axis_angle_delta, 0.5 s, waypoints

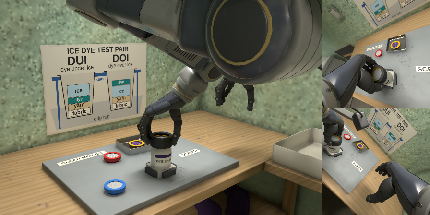R 447 -242 177, 0 1 -100, 97 26 0, 80, tips 15 -1 124, 21 94 125, 4 94 125, -13 95 122, -27 95 107. L 484 7 112, 0 0 -100, -86 -51 0, 52, tips 15 -14 124, 21 -81 126, 4 -80 126, -12 -74 122, -28 -76 109. Base. Camera -96 501 398, 74 -62 -26, -64 -77 2

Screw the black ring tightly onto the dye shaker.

right position: 0.0 0.0 0.0; thumb: 0.0 0.0 0.0; index: 0.0 0.0 0.0; middle: 0.0 0.0 0.0; ring: 0.0 0.0 0.0; little: 0.0 0.0 0.0
left position: 0.0 0.2 -0.1; rotation: 0.00 0.01 -1.00 58.8; gripper: 3.6; thumb: 0.1 -1.9 -0.3; index: 0.0 1.2 -0.1; middle: 0.1 0.7 -0.1; ring: 0.0 0.0 0.0; little: 0.0 0.0 0.0
